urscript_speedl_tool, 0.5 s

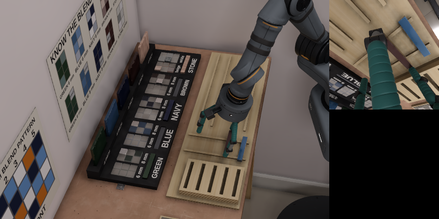R 95 1259 1147, -25 97 8, 93 26 -26, 117. Base. Camera 1309, -4 70 71, 100 6 0

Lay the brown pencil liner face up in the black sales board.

speedl(in_tool([0.143, -0.139, 0.004, 0.00, 0.00, 0.00]), a=5)
rq_move(28)
set_base([0.000, 0.000, 0.000])
